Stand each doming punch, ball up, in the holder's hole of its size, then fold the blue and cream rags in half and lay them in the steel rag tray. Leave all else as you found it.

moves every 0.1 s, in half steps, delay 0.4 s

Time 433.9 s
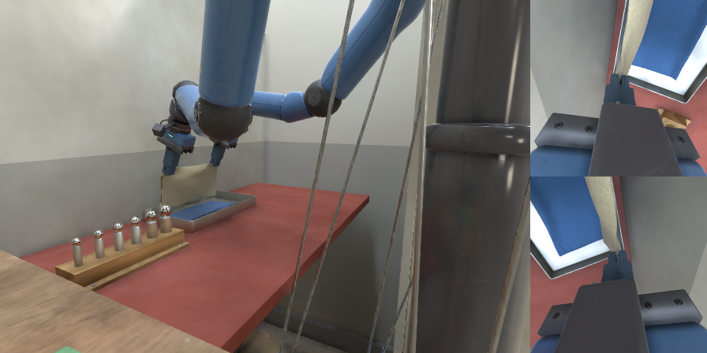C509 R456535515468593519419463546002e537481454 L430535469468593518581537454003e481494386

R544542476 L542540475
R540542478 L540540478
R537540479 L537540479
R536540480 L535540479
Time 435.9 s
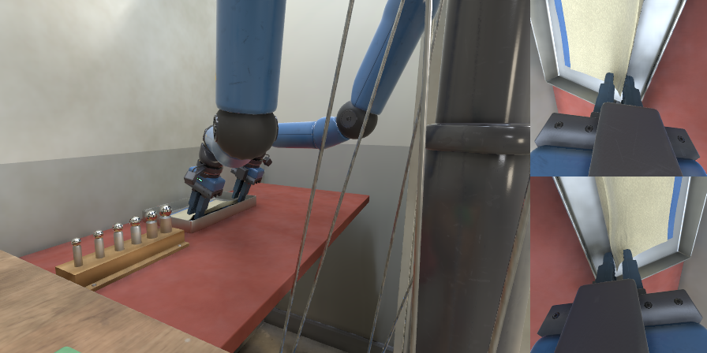C509 R477561504467593518419463545015e556494441 L451561457468593518581537455017e491499370

R523436486 L523436486
R533420478500502500534 L533420478500500500534
R539418468 L541418469
R540426467500500500500 L539426465
R532446473 L530446472
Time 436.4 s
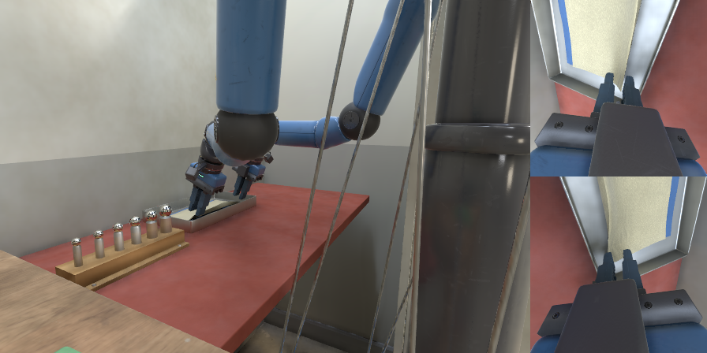C509 R478557503467593518419463545015e558495439 L452557457468593519581537455017e492500368

R520468484 L519468481
R507486493 L509488494
hold
hold
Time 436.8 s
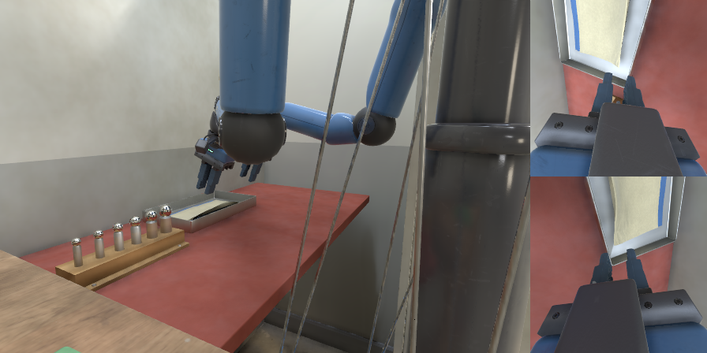C509 R486540497467593519419462545032e565498433 L460540451467593519581538455027e494501362

hold
hold
hold
L500498500
